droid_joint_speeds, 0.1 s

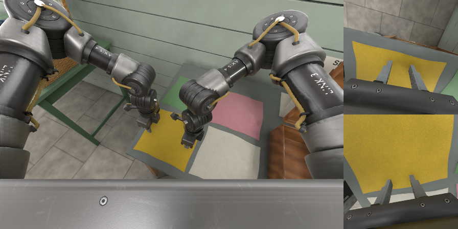R joints 95 4 -116 129 -66 -11 145, 336 -77 29, 0 1 -100, 92 -40 0, 45. L joints 101 8 -123 117 -57 -4 -99, 412 96 29, 0 0 -100, 92 -40 0, 43. Torso joints 703. Base. Head 0 57. Camera 120 0 585, 54 0 -84, 0 -100 0

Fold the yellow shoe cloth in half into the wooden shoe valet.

[-0.10, -0.01, -0.07, -0.06, 0.03, -0.11, -0.06, 0.59, -0.08, -0.03, -0.04, -0.06, 0.02, -0.06, -0.03, 0.61, 0.006, 0.000, 0.000, 0.00, 0.00, 0.00]
